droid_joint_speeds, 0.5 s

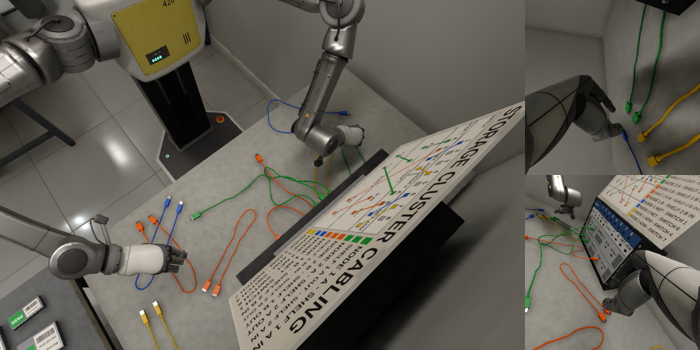R joints 89 87 -123 103 10 20 76, 620 -351 193, 13 22 -97, 66 71 25, 14, tips 15 29 134, 17 72 136, 7 47 80, -11 44 71. L joints 89 40 -121 94 73 -95 103, 628 338 77, -48 52 -70, -73 -68 0, 14, tips 15 -29 134, 16 -72 136, 7 -47 80, -11 -43 71. Torso joints 695. Base. Camera 830 -220 941, -29 24 -93, 65 76 -1

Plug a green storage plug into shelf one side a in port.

[0.00, 0.00, 0.00, 0.00, 0.00, 0.00, 0.00, 0.86, 0.000, 0.000, 0.000, 0.000, 0.000, 0.000, 0.000, 0.000, 0.000, 0.000, 0.000, 0.000, -0.03, -0.02, 0.00, -0.05, -0.01, 0.01, -0.01, 0.87, 0.000, 0.000, 0.000, 0.000, 0.004, 0.000, 0.000, 0.000, 0.000, 0.000, 0.000, 0.000, 0.000, 0.000, 0.000, 0.000]
